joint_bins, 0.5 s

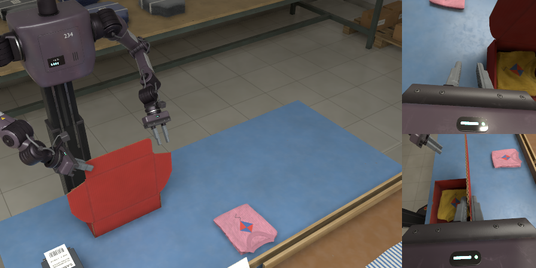R joints 93 47 -110 82 -36 42 51, 570 -113 356, 0 77 -64, 100 0 0, 8. L joints -33 38 1 125 -20 -44 54, 423 264 210, 64 -7 -76, 0 -100 9, 29. Torso joints 931. Base. Camera 1748 -429 1350, -67 45 -60, 56 83 -1

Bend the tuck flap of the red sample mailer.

128 128 128 128 128 128 128 0 128 128 128 128 128 128 128 68 128 128 128 128
